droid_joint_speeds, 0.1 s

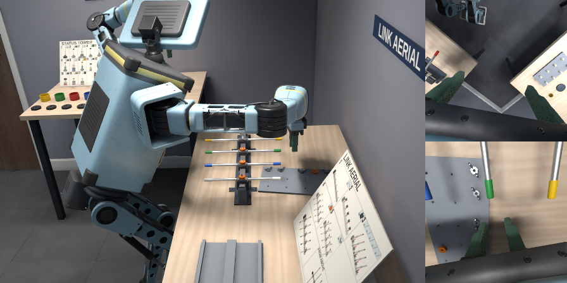R joints 122 47 -99 94 91 -82 70, 551 -272 856, 0 1 -100, 39 92 1, 30. L joints 43 116 25 126 135 -102 44, 289 356 1136, 0 0 -100, 0 100 0, 110. Torso joints 368. Base. Camera -296 -1437 1628, 36 81 -46, 90 -43 -7

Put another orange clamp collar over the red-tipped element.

[-0.20, 0.14, 0.05, -0.60, -0.08, 0.11, -0.64, 0.72, 0.01, 0.00, 0.00, 0.01, 0.01, 0.00, 0.01, 0.00, 0.000, 0.000, 0.000, 0.00]
